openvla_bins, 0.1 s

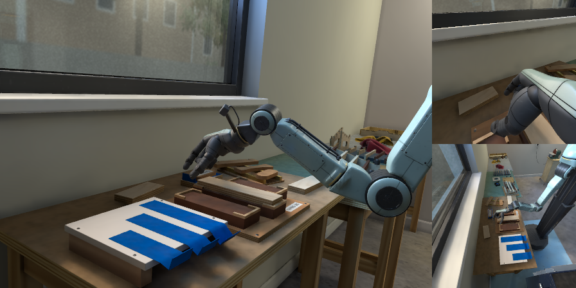R -71 71 1040, -67 74 -5, -28 -18 94, 49, tips 19 9 149, 19 103 150, 8 53 90, -13 49 79. Base. Camera 304, 8 -98 -18

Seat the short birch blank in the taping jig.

118 128 130 128 114 126 110 128 128 128 128 128 128 128 128 128 128 128 128 128 128 128
